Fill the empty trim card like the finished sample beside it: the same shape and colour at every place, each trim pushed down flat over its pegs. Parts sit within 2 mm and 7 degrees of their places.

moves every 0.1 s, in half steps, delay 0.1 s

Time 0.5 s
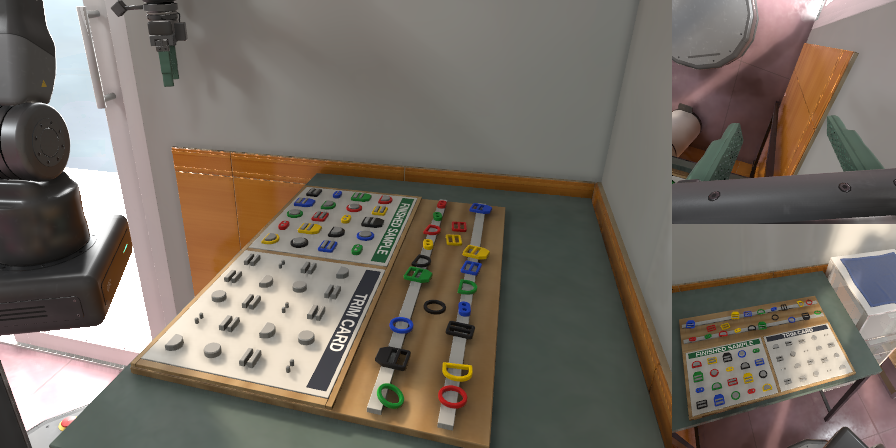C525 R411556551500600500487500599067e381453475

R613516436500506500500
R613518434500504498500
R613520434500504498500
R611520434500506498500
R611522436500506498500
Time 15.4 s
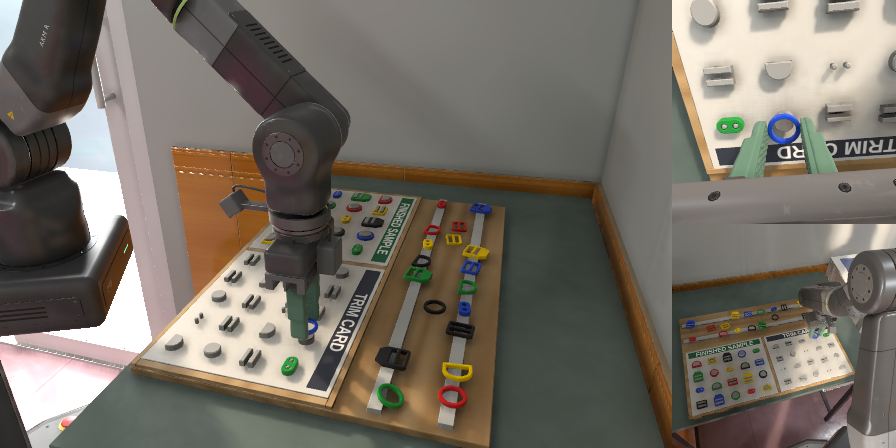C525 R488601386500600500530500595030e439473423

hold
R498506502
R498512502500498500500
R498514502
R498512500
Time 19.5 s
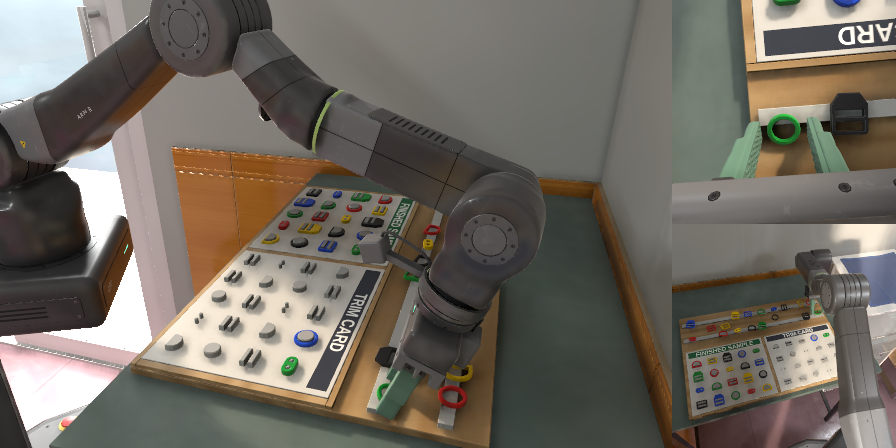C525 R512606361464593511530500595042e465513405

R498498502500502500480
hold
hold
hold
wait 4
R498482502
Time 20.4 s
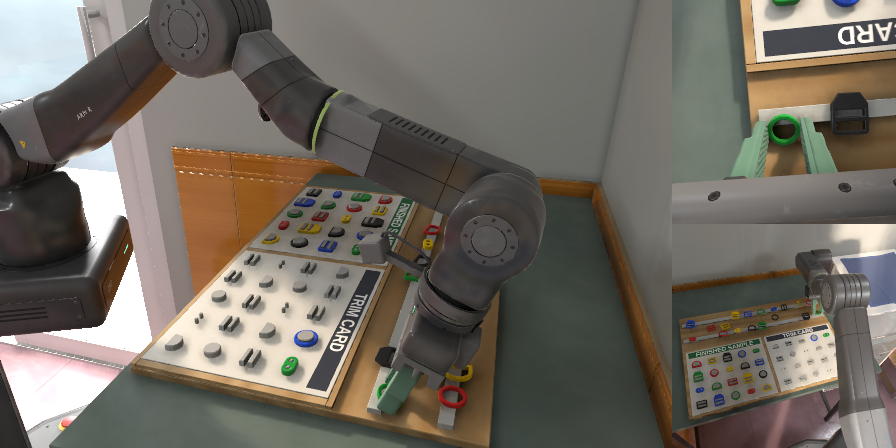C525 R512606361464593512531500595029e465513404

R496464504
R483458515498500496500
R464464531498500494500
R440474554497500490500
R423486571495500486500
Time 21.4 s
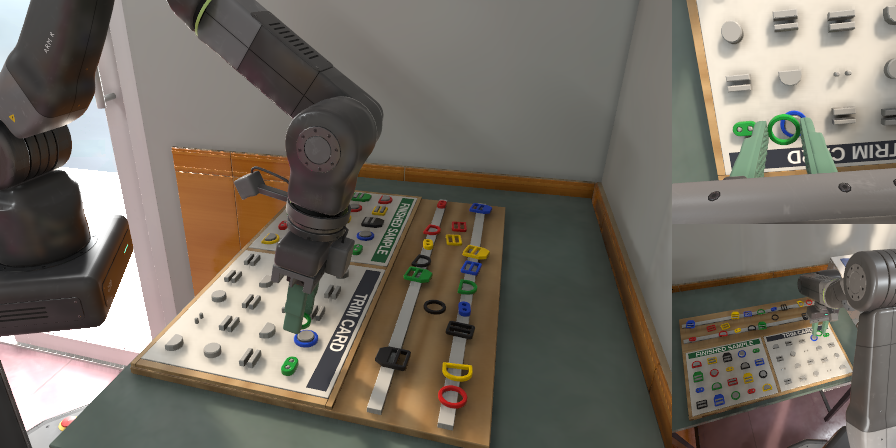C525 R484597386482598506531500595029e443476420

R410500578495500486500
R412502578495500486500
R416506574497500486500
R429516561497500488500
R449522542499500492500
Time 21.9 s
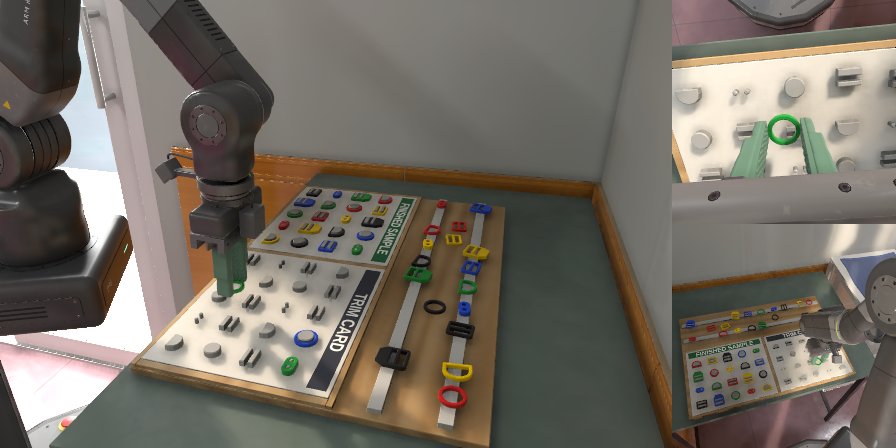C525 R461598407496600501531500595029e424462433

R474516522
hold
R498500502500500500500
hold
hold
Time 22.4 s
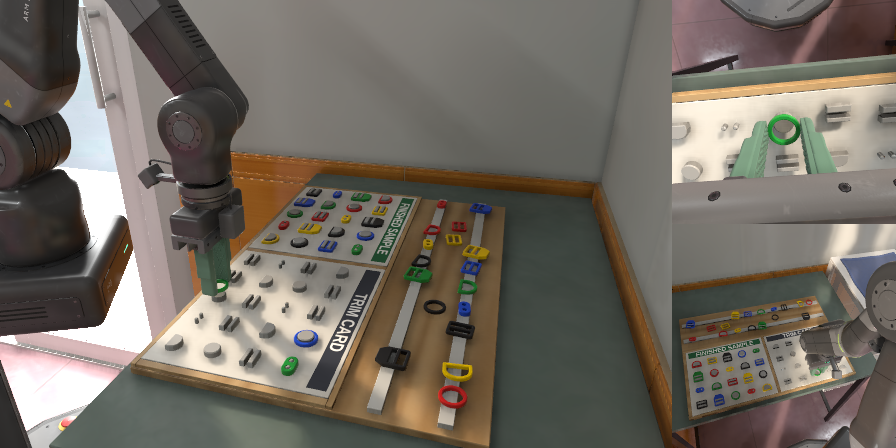C525 R456601411499600501531499595029e422460436

R500506500
R500512500
R498514500
R498514502
R498514502
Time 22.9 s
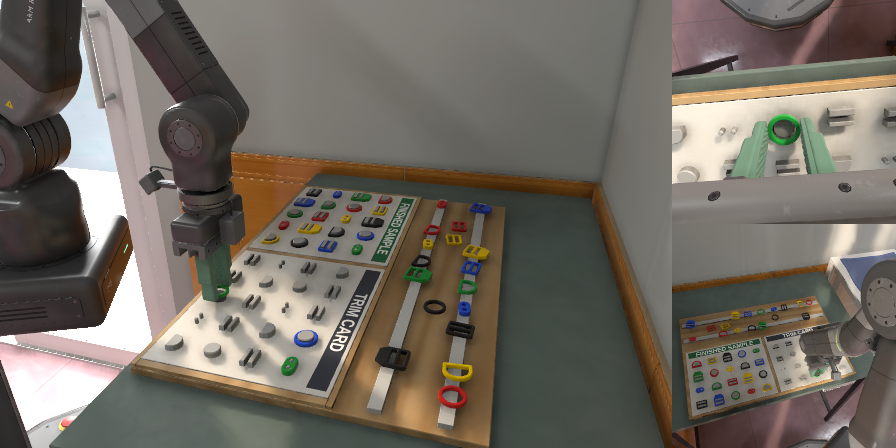C525 R456604411499600501530500595029e425461435

R498514502
hold
hold
R500500500500500500510
R500498500
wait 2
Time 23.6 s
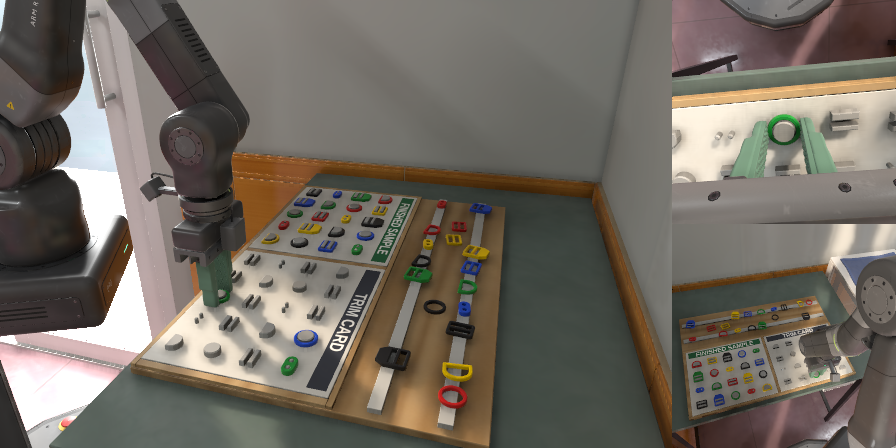C525 R456606411499600501530500595029e427463435

hold
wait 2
R498486502
R502472502500500500505
R520462501
R544460501
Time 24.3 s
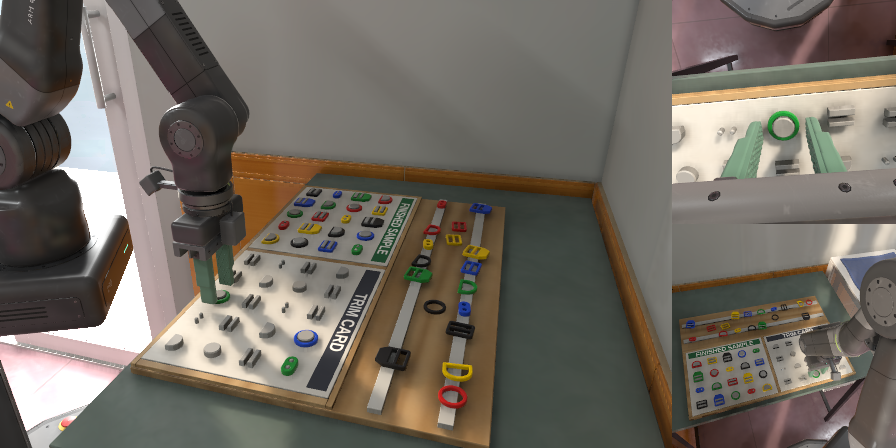C525 R456603411499600501530500595039e424461435

R578472504
R604484505
R614494506
R614498506
R614500504
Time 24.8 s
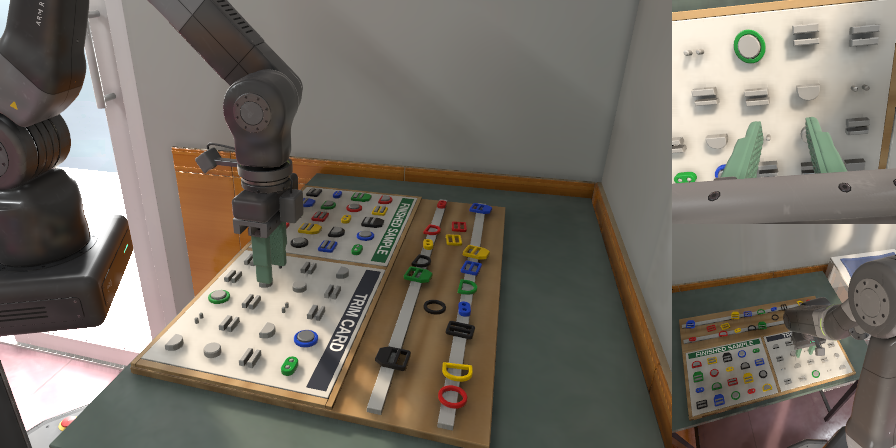C525 R479596412499600501530500595039e430464437

R614498504498500498500
R614498504
R614498506
R614500506
R612500504
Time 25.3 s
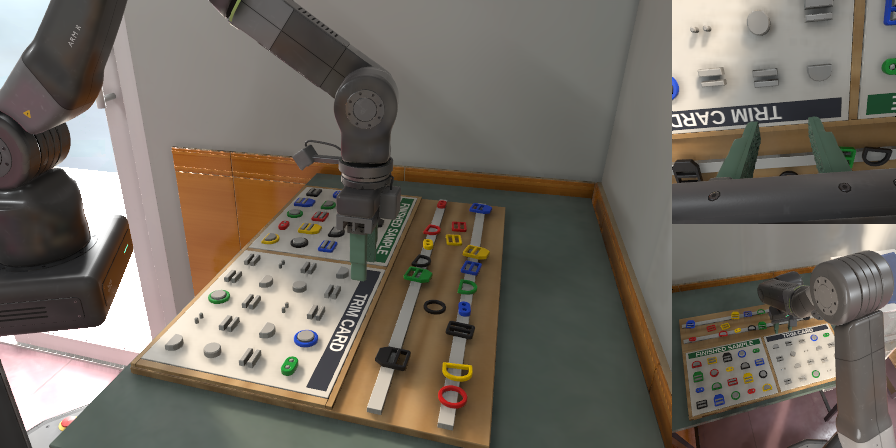C525 R511596413499600500531500595044e447476438

R612500504
R610504506
R590512504
R562516502
R530508502
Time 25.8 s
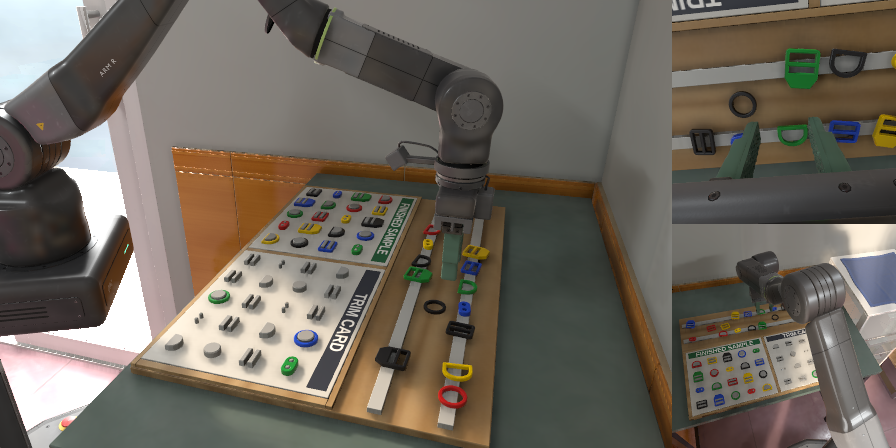C525 R541598414498600500530500595044e464495438

R508500501
hold
hold
R498498502500500498500
R498498502
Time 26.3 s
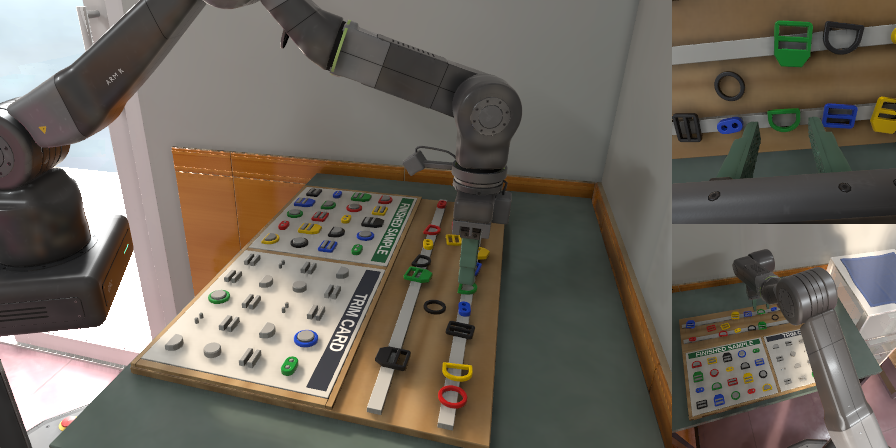C525 R545599414499600500530500595044e466498438

R498508502500502500500
R498524500500504500500
R498530500
R498522500
R498510502
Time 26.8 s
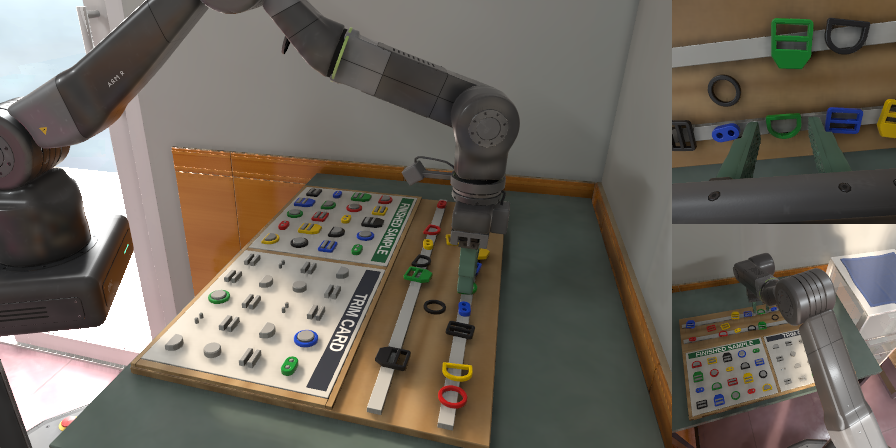C525 R545604414500600500532500595044e468500438

R498502502
hold
R498498500500500500481
hold
hold
hold
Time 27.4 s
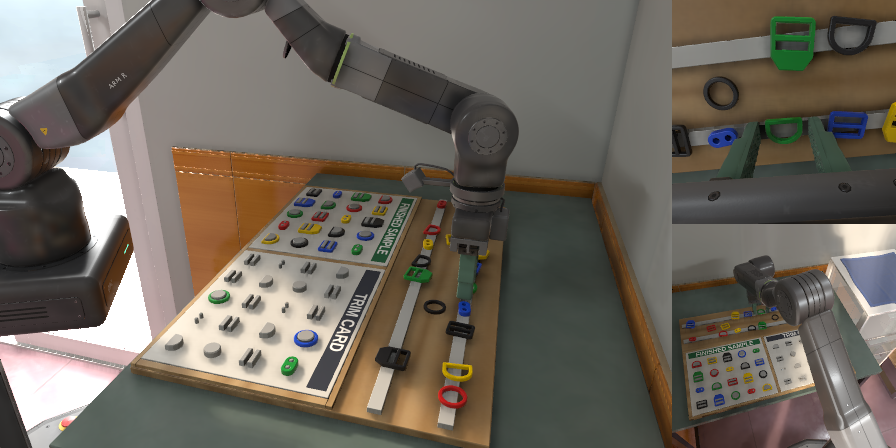C525 R545605414500600500532500595044e468501438

hold
hold
R498498502500500500491
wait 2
R498486500
R494474502
R478466502
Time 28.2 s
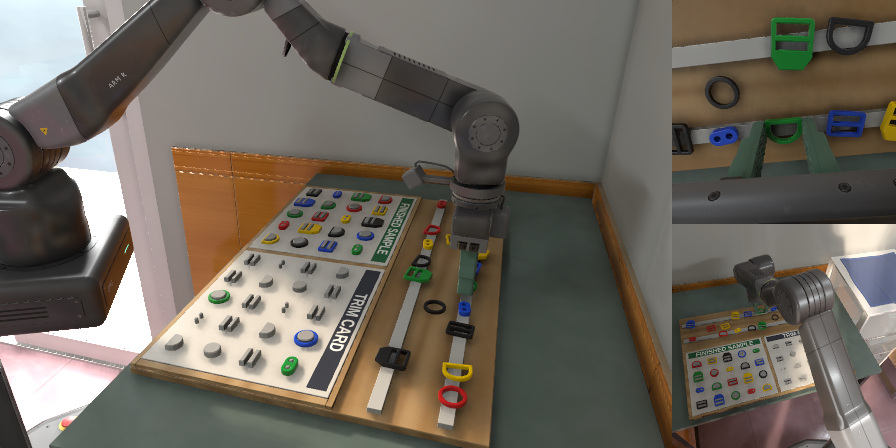C525 R545604414500600500532500595033e468500438

R454466505
R423472506
R397482509
R387492510
R387496512500498500500
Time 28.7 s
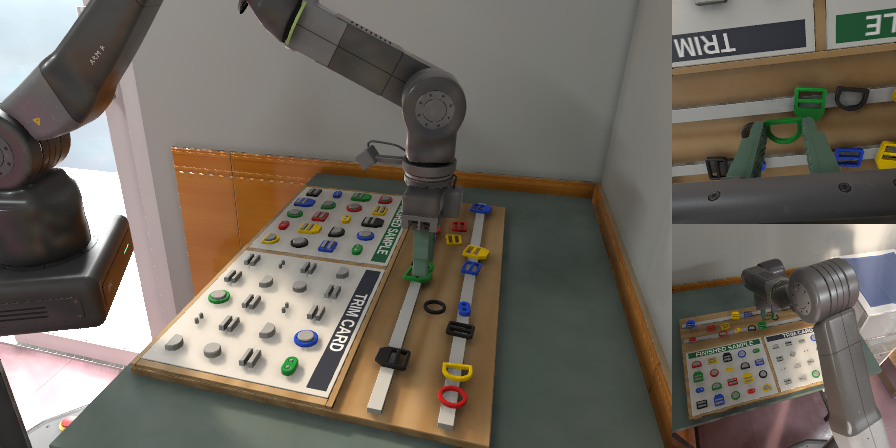C525 R526597416500600500532500595033e457485439

R389498510
R387498510
R387500510500500502500
R387500510
R389502510
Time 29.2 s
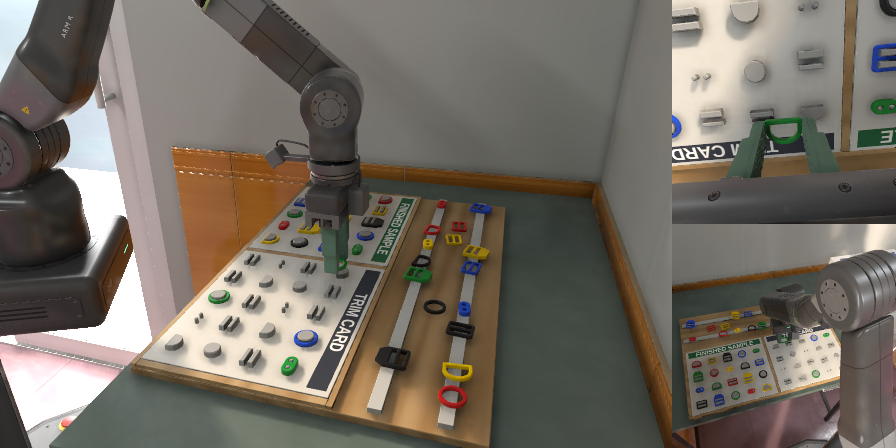C525 R495597418500600500531500595033e440470440

R393506510500498500500
R411514508
R435520505
R468516504500500502500
R490504501
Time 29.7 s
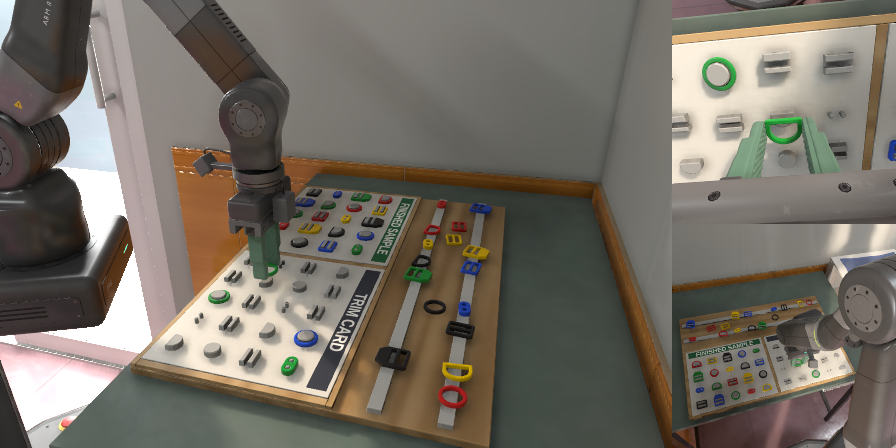C525 R472601420500600500530500595033e429463441

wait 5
R498500500
hold
hold
hold
R500506500
R500514500500498500500
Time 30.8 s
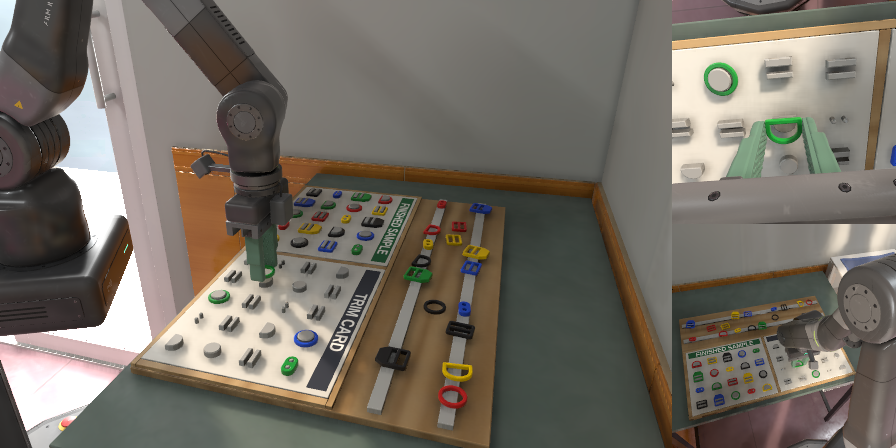C525 R472601420500600500530500595033e429463441

R500514500
R498514502
R498514502
R498514500
R498508500
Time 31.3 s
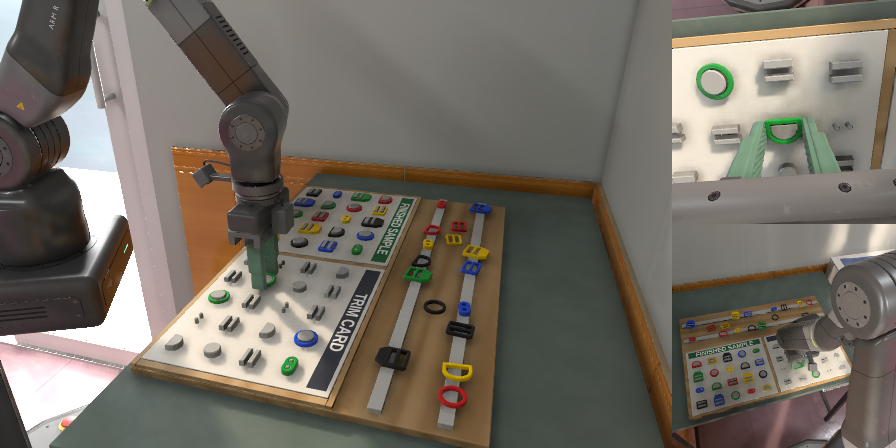C525 R472605420499600500530500596033e433465441

hold
hold
R498502500500500500510
R498500500500500500509
hold
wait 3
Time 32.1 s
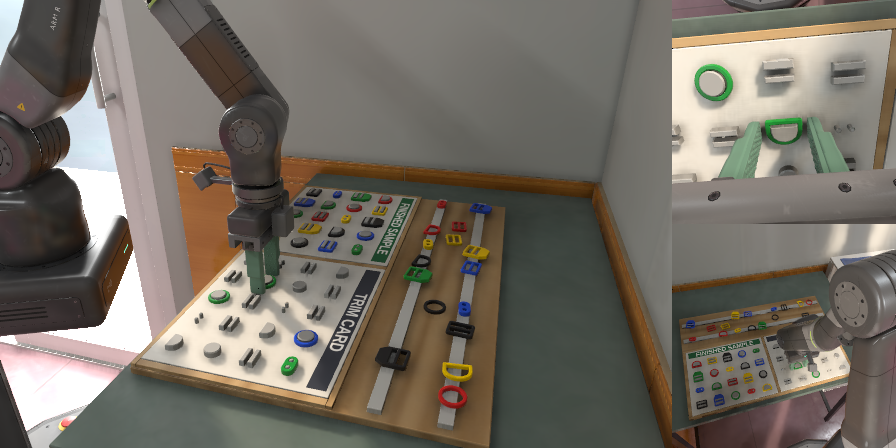C525 R472606420499600500530500596042e433466441

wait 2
R500486500
R502472500
R518464495
R543464489
R574474481
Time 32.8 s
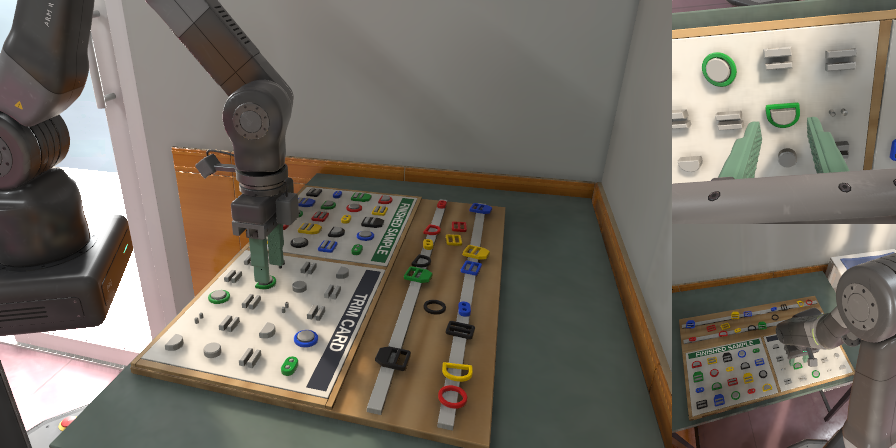C525 R475600419500600500530500596042e430464441

R598486475
R608494472
R608498472
R608498472
R608500472
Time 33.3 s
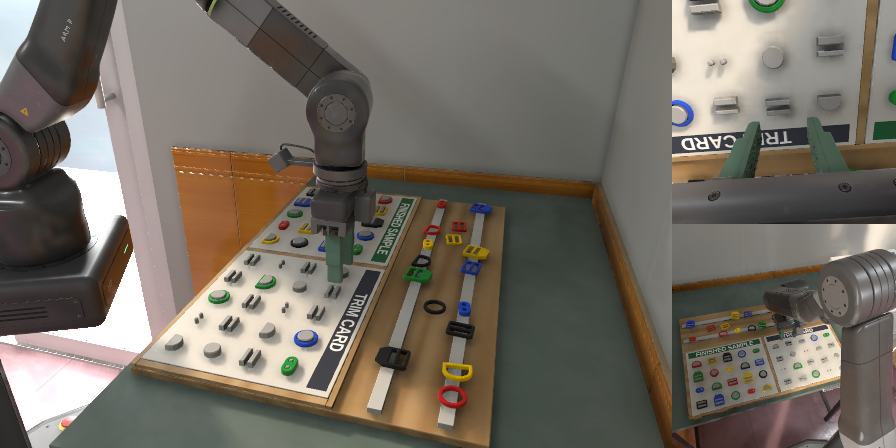C525 R503597412499600500530500596042e441471438

R606502472
R602504473
R584510478
R559516484
R531510492
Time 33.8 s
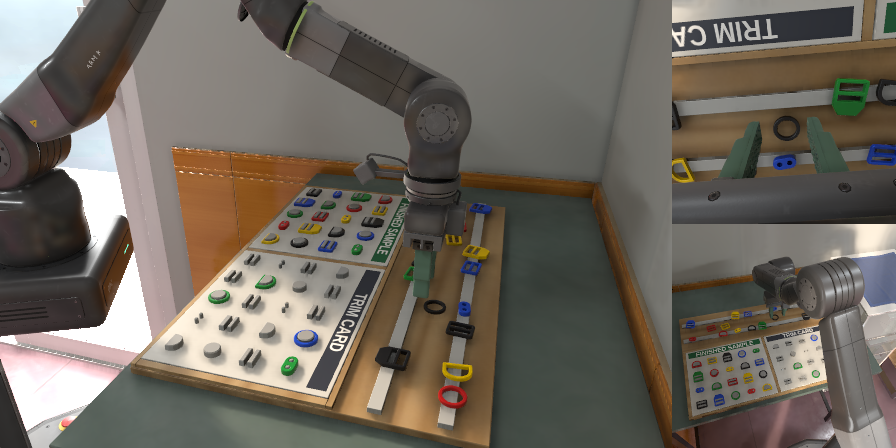C525 R530599405499600500530500596042e458487433

hold
hold
R498498502498502498500
hold
hold
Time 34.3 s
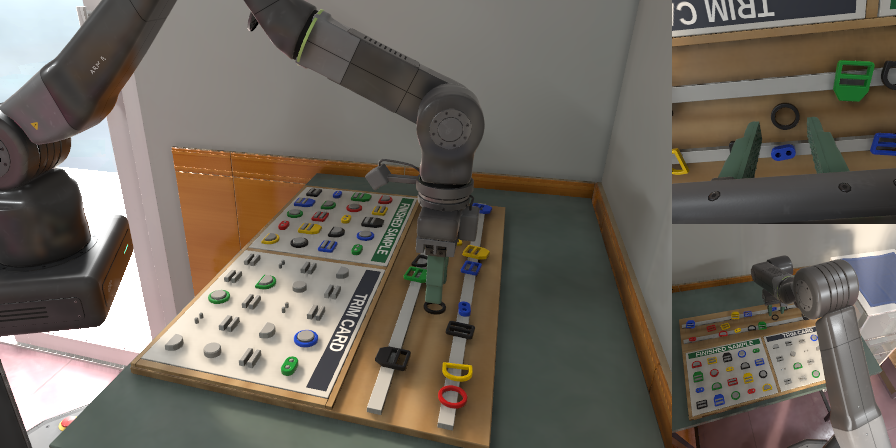C525 R532600404500600500530500595042e460491433

R498518502
R498534502500498500500
R498534502
R498520502
hold
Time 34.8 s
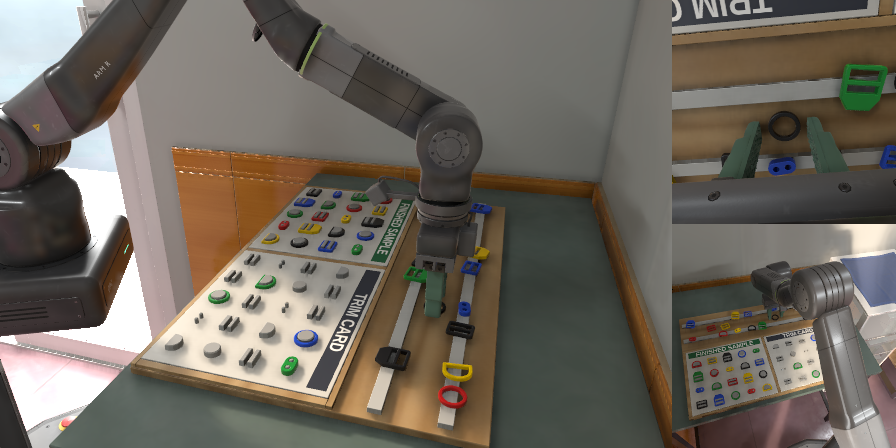C525 R532607404500600500530500596042e462493433

R498500502
R498498502500500500480
hold
hold
hold
hold
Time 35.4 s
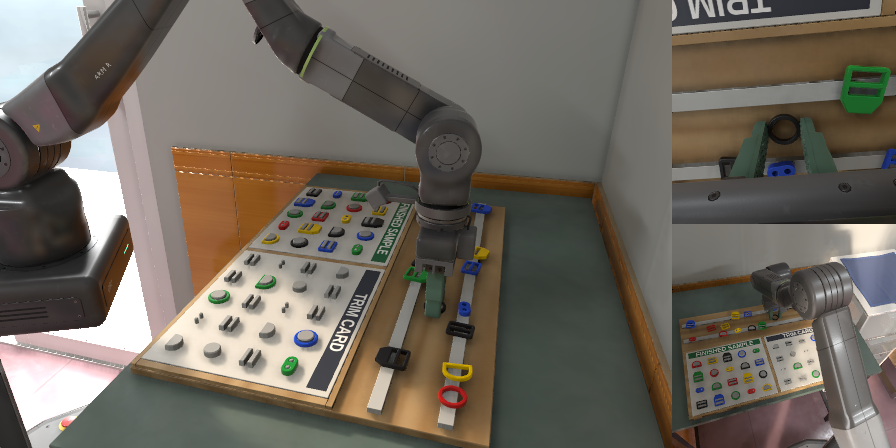C525 R532607405499600500530500596029e463494433

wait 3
R498480500
R494462500
R476456494
R455462487
R425472477
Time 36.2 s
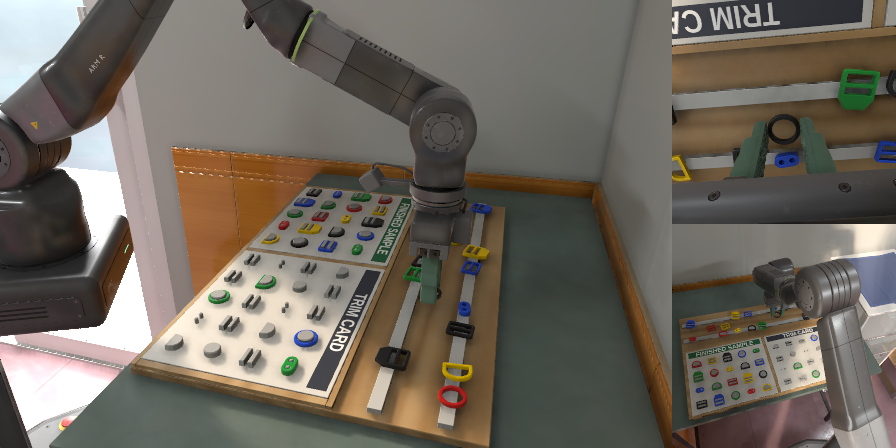C525 R529600403500600500530500596029e459490433

R400484469
R388492466
R388496466
R388498464
R388500464
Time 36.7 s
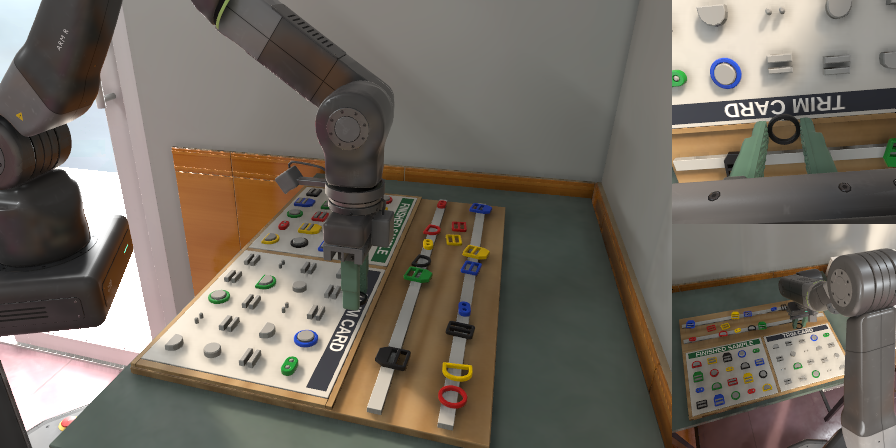C525 R501597394500600500530500596029e445476428

R388500466
R390498466
R390500466500502500500
R392506466
R412514472
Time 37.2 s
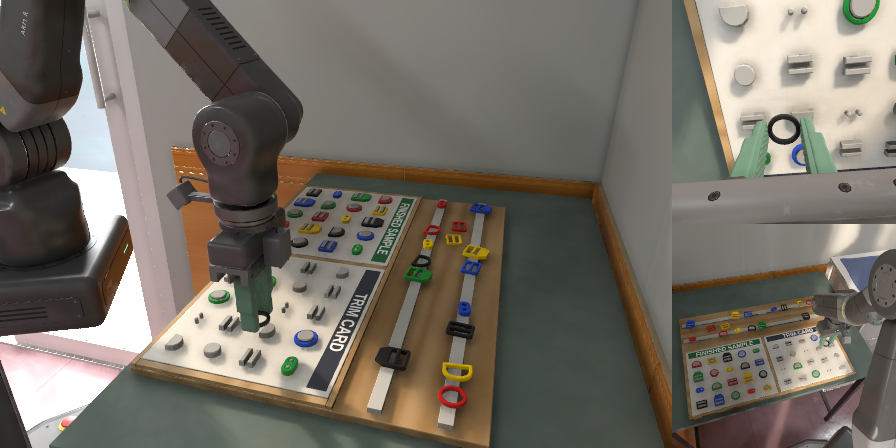C525 R471598384500600500530500595029e430467423

R437522481
R469516492
hold
R500498502
hold
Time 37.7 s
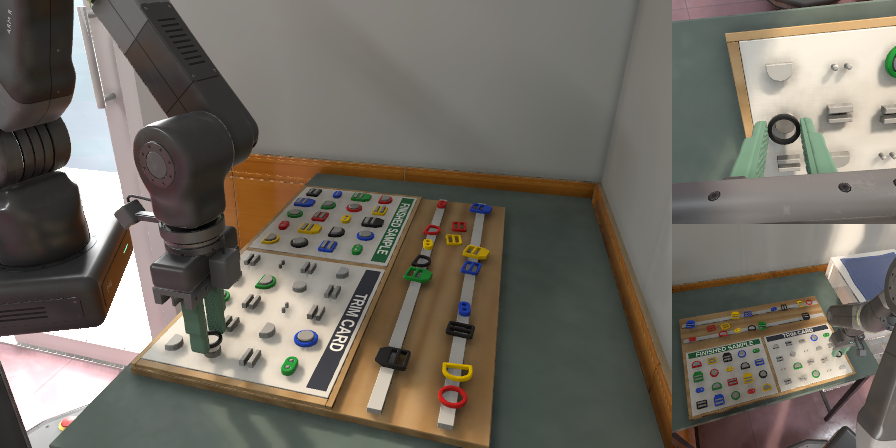C525 R460601381500600500530500595029e426465419

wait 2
R500506502
R498512502
R498514502
R498514502
R500514502
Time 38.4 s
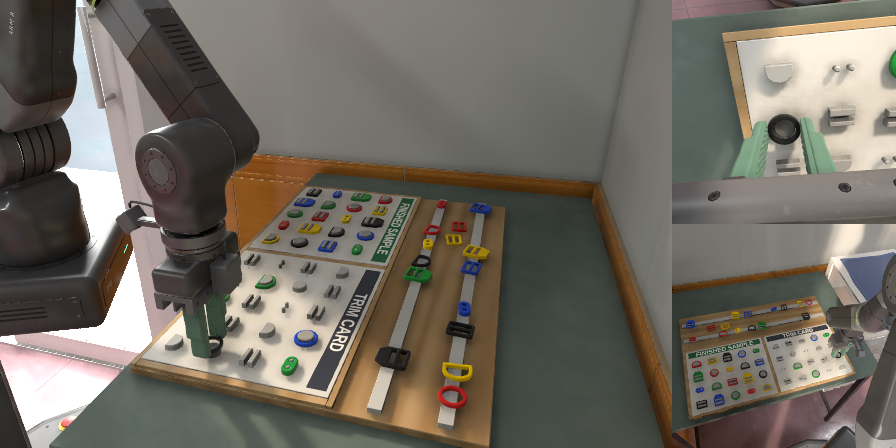C525 R460604381500600500530500595029e427467418

R498514500
R498508500
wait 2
R498500502500500500510
R498498502
hold
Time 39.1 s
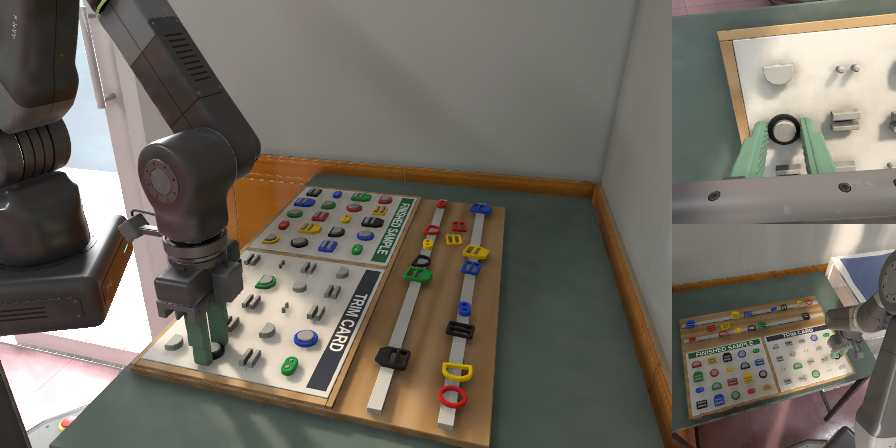C525 R460606381500600500530500595029e429468417

hold
hold
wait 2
R498486502
R502472502
R522460508500498500500
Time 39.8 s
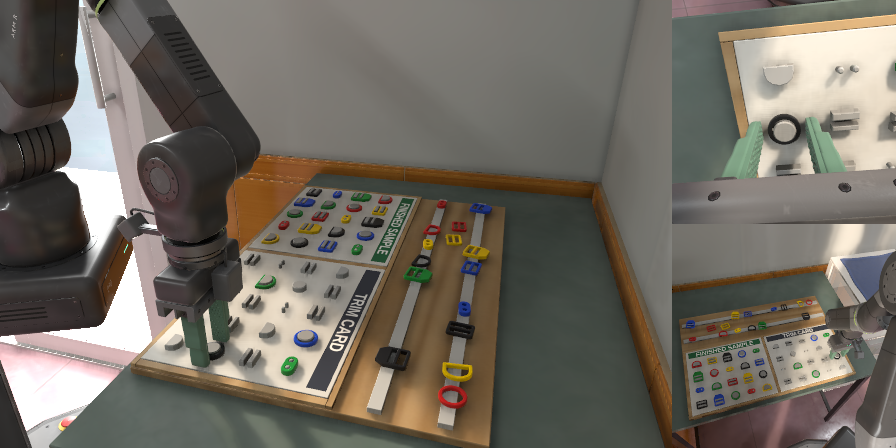C525 R460605381500600500530500595039e428467418

R549458514
R583470522500496500500
R610484528500494500500
R622494531500494500500
R622498531500494500500
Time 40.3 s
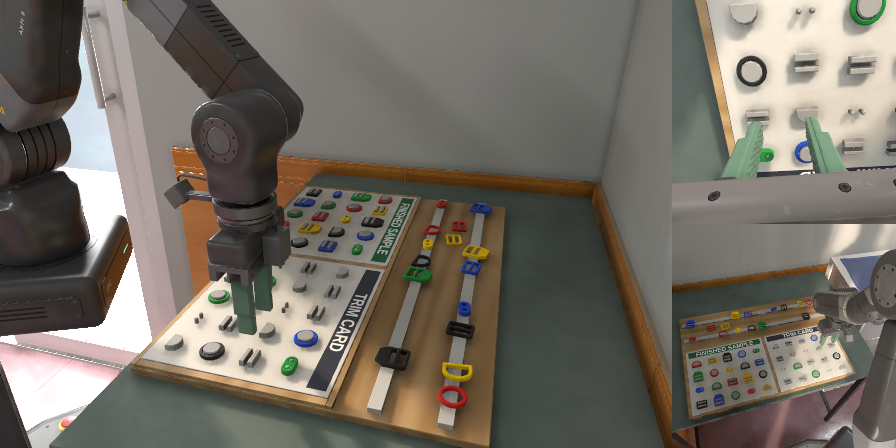C525 R477596385500600500527500596039e431467423

R622498531500494500500
R622498531500494498500
R620498531500494498500
R620500531500494498500
R622502531500494498500
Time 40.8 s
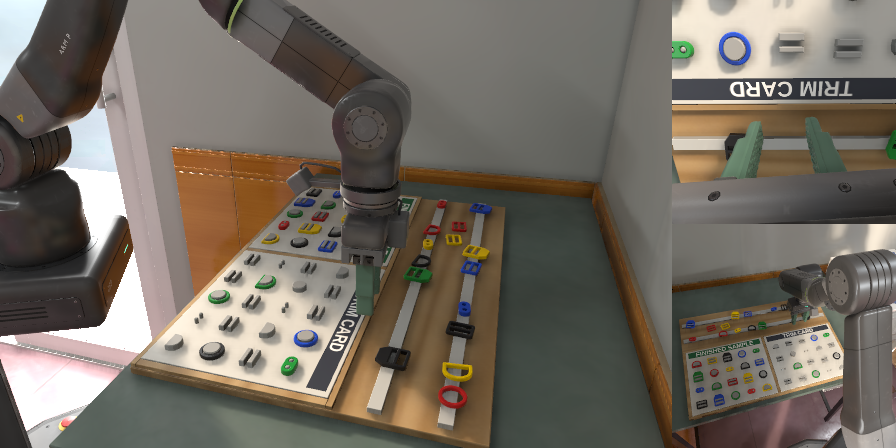C525 R512596393499600500522500598039e449479427

R616504528500494498500
R594510525500496498500
R567514517500498498500
R533510508500498498500
R508502503
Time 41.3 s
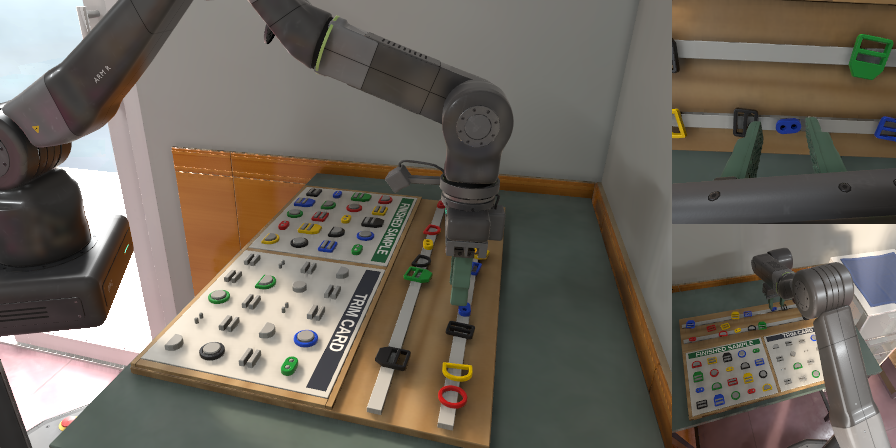C525 R540599400499600500517500598039e464496431

hold
hold
hold
hold
R498514502
R498530502
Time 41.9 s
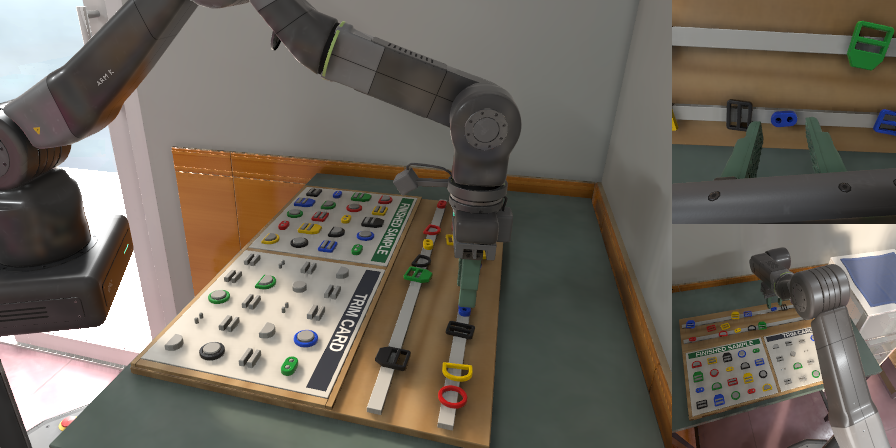C525 R541600400500600500517500599039e465497431

R498530500
R498518500
hold
hold
R498498502500500500480
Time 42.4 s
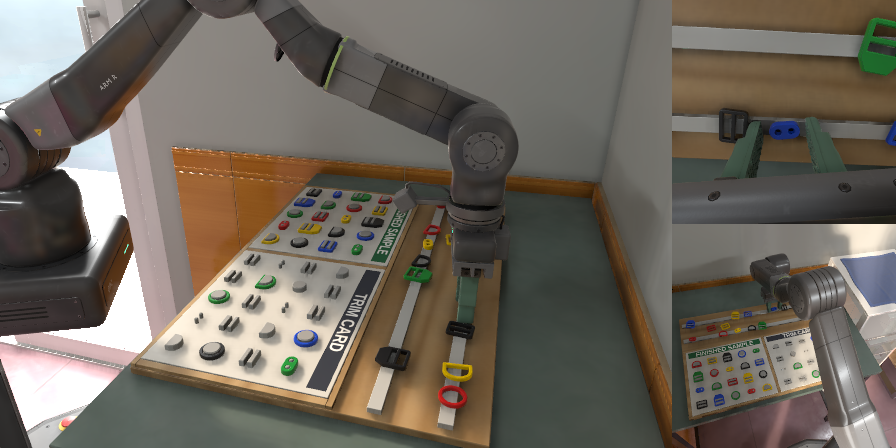C525 R541605400500600500517500599039e467500430

hold
hold
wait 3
R498496502500500500492
hold
R498486502
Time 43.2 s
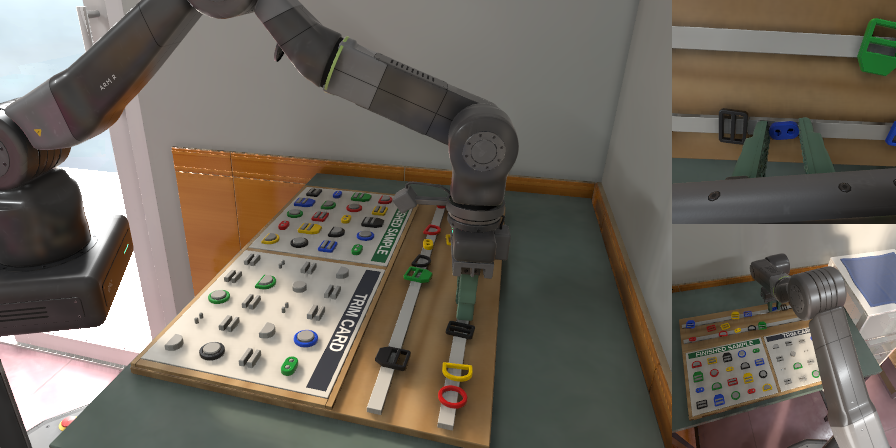C525 R541605400500600500517500599027e467500430

R496474502
R479466511
R458466521500502500500
R431472535500504500500
R410484548500506500500
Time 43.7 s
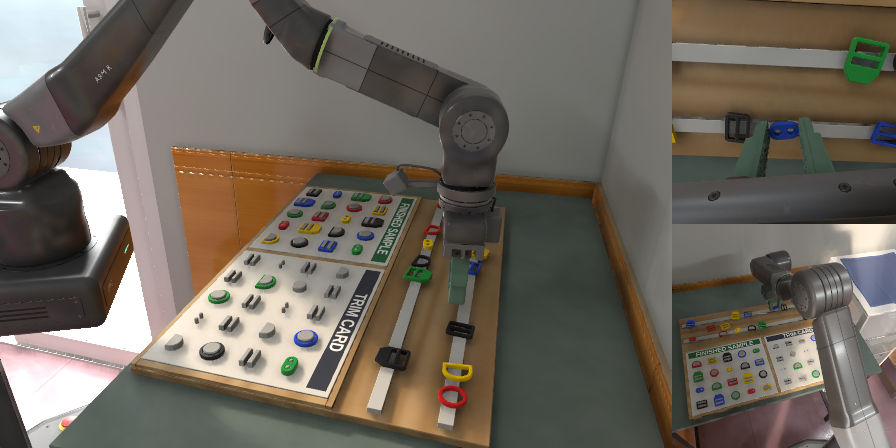C525 R537599402500600500518500598027e462494432

R400492551500506500500
R400496551500506500500
R400498551500506500500
R400498551500506502500
R400498551500506502500
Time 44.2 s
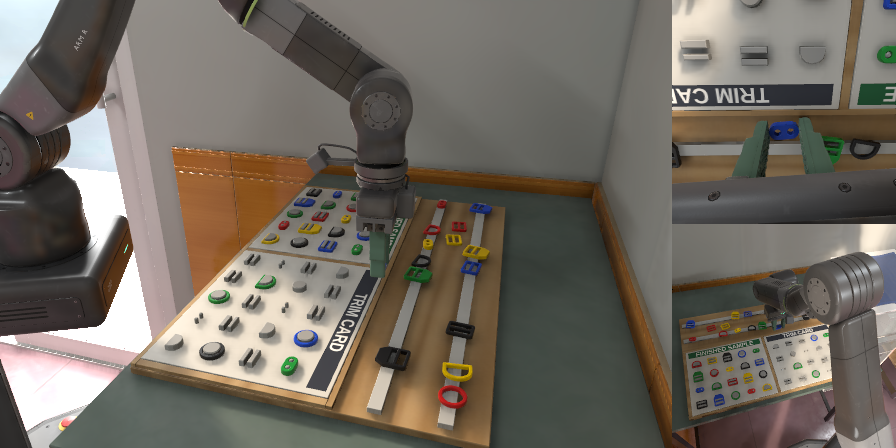C525 R511597416501600500523500597027e446475439

R400500551500506502500
R400502551502506500500
R404506549502506500500
R423516541500506500500
R444522528500504502500
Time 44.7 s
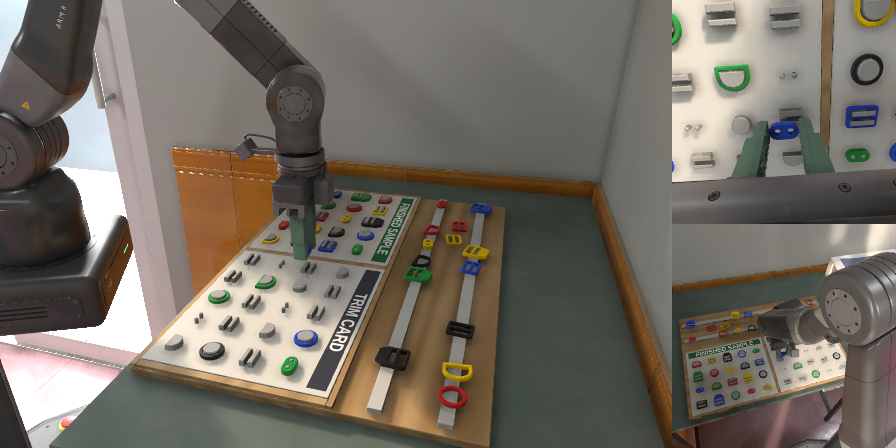C525 R484598429500600500529500596027e432464446

R471514514
R492504505
R498500500
hold
hold
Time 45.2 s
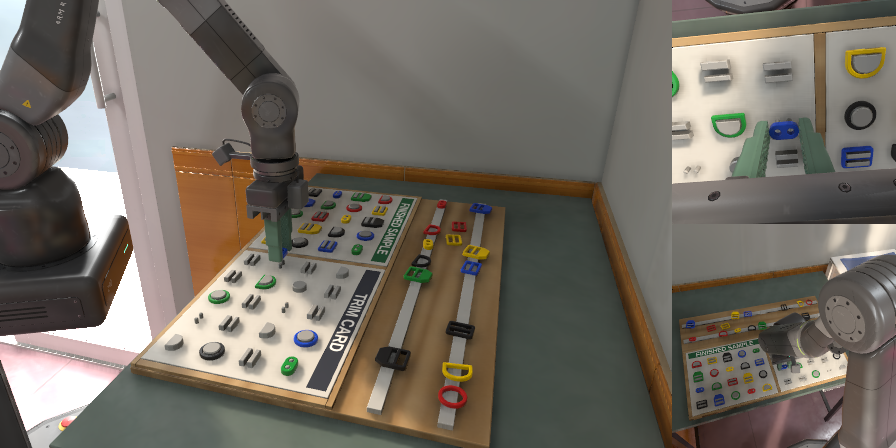C525 R476601433499600500530500595027e430464448

hold
R500506500
R500512500500502498500
R498514500
R496514502500500500500
R498514502
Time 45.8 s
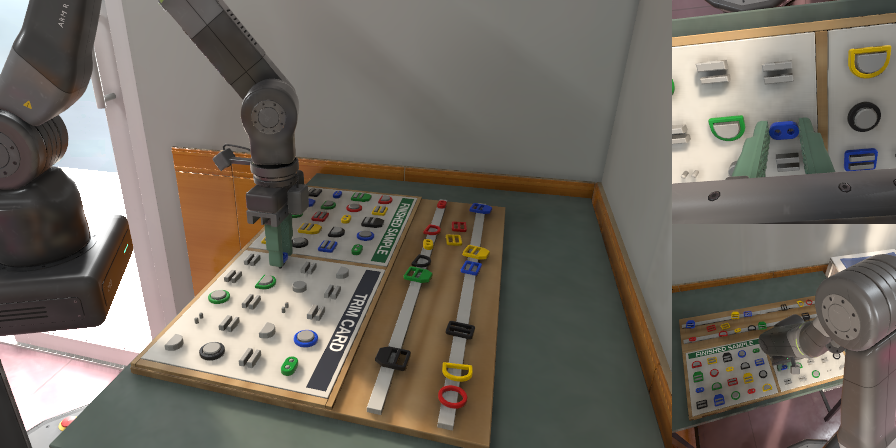C525 R476604433500600500531500595027e432465448

R500512500
R498508500
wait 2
R498500500500500500510
R498498500500500500509
hold
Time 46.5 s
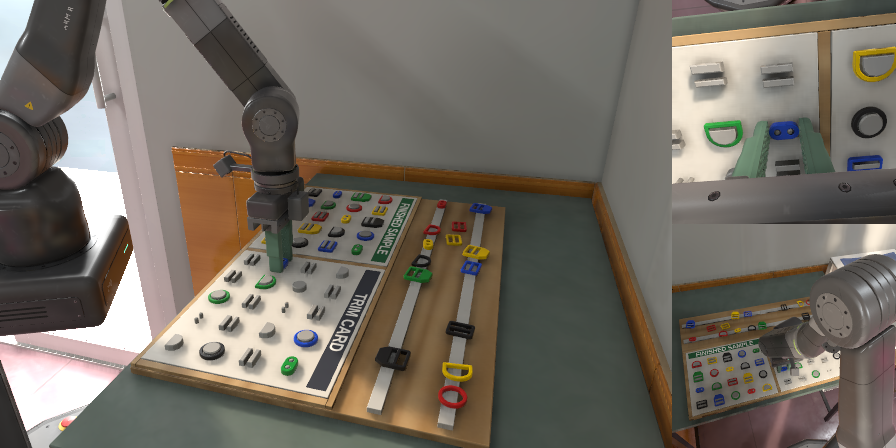C525 R476606433500600500531500595027e434466448

hold
hold
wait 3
R498486500
R502472502500500500503
R520462505500498500500
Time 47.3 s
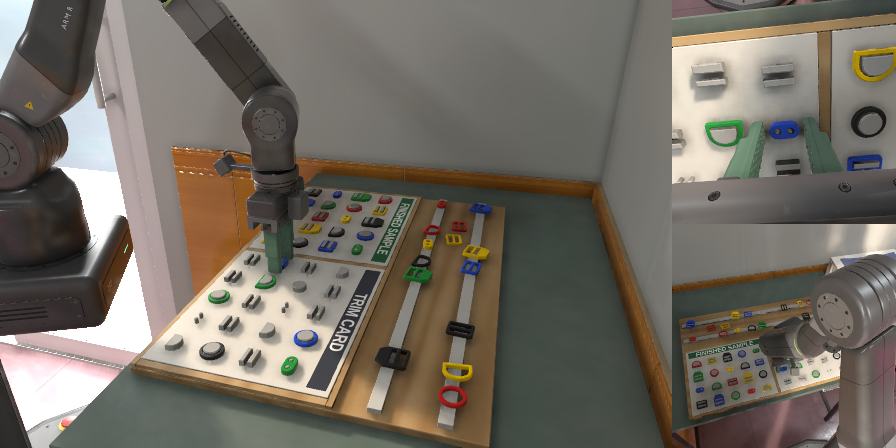C525 R476605433500600500531500595036e433465448

R543460511500496500500
R573470517500492500500
R597484523500490500500
R606494526500488500500
R608498526500488500500
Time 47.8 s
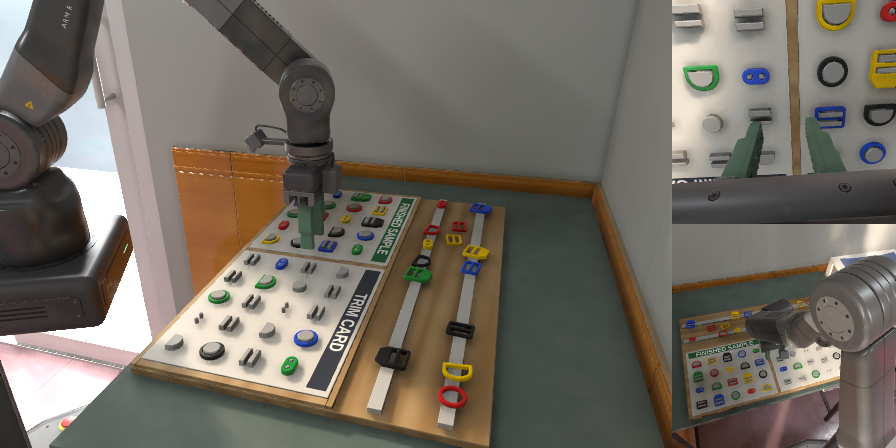C525 R492596437500600500526500597039e435466450

R608498526500488498500
R608498526500488498500
R606500526500488498500
R602506525500490498500
R583512520500492498500
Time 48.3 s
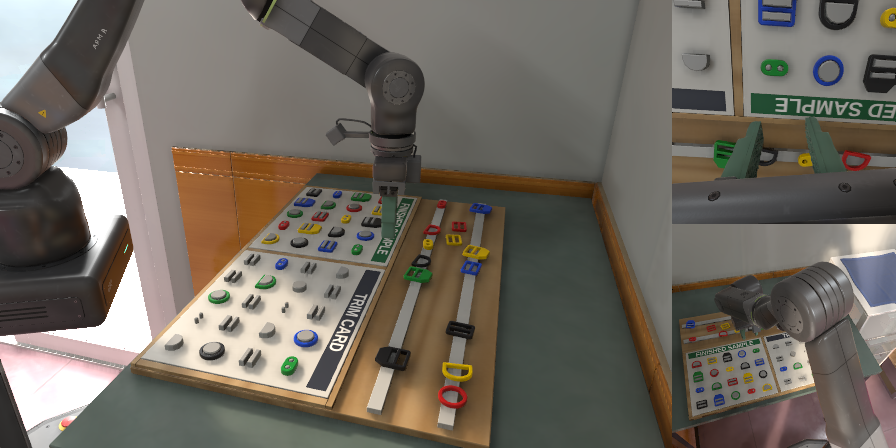C525 R523596444499600500514500599039e451480454

R559516514500494498500
R529510508500496498500
R508502503
hold
R498498500500500500500
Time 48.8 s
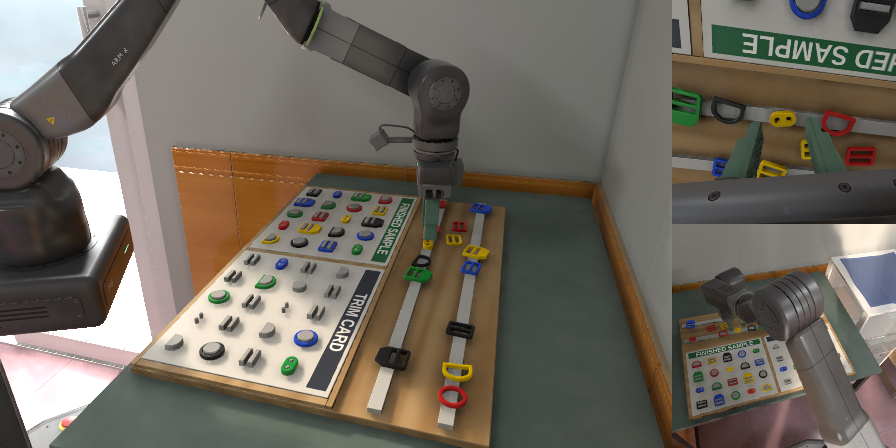C525 R537599448500600500509500600039e460489456

R498498500
hold
hold
hold
R498516500500502500500
R498530500500504500500
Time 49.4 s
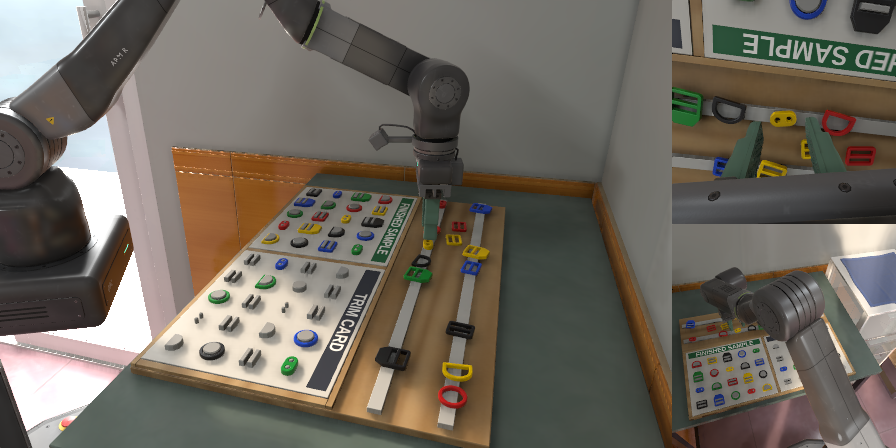C525 R537600447500600500510500600039e460489456

R498528500
R498518500
hold
R498500500
R498498500500500500480
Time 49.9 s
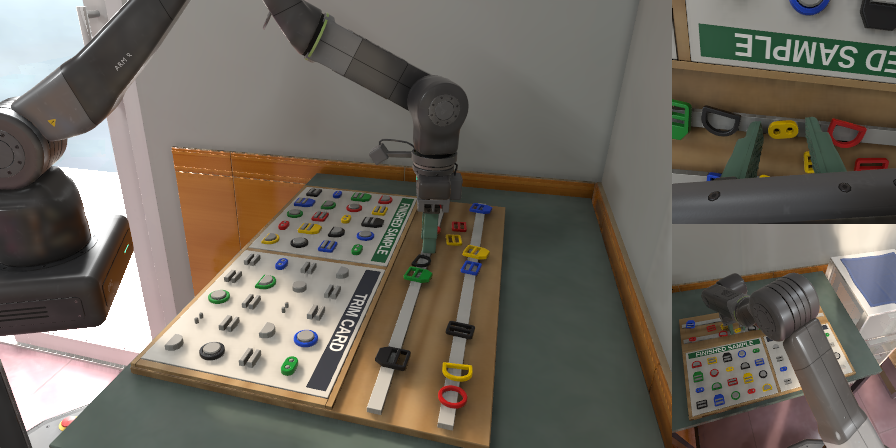C525 R537605447500600500511500599039e462492456

hold
hold
R498498500
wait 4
R498486500
R496474498
